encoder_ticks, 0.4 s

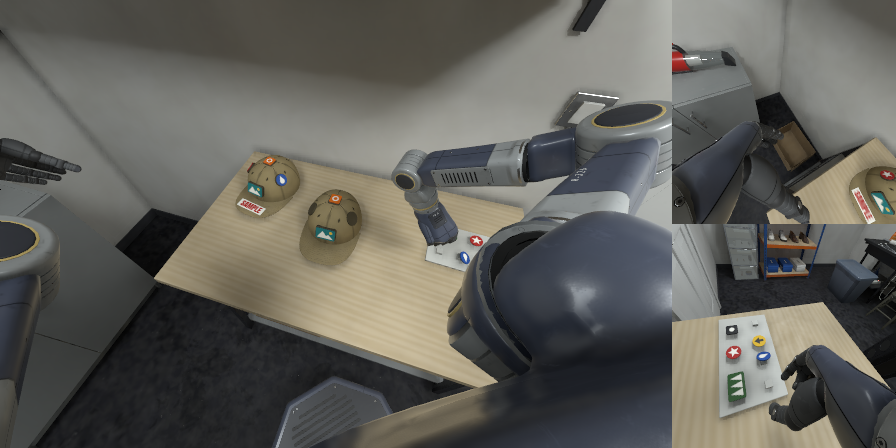R joints 69 92 -123 93 81 -88 -148, 337 -473 114, 23 -37 -90, -97 -8 -22, 22, tips 15 21 124, 15 73 126, 7 43 74, -10 40 66, -22 39 60. L joints 5 88 55 22 -32 -76 26, 758 268 315, 7 -64 -77, -79 -51 35, 96, tips 15 12 123, 21 -106 124, 4 -106 125, -13 -107 122, -28 -104 102. Torso joints 642. Base. Head -28 53. Camera 100 -36 695, 53 -28 -80, -47 -88 0
2828,3093,652,3110,2973,1049,364,22,15,21,124,15,73,126,7,43,74,-10,40,66,-22,39,60,2107,3052,2674,2297,1680,1186,2346,96,15,12,123,21,-106,124,4,-106,125,-13,-107,122,-28,-104,102,642,0,0,2048,1730,2649

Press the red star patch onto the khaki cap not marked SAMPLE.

3027,3088,607,3139,2936,1183,298,22,15,21,124,15,73,126,7,43,74,-10,40,66,-21,39,60,2107,3048,2674,2296,1681,1190,2345,96,15,12,123,21,-106,124,4,-106,125,-13,-107,122,-28,-104,102,646,0,0,2048,1732,2647
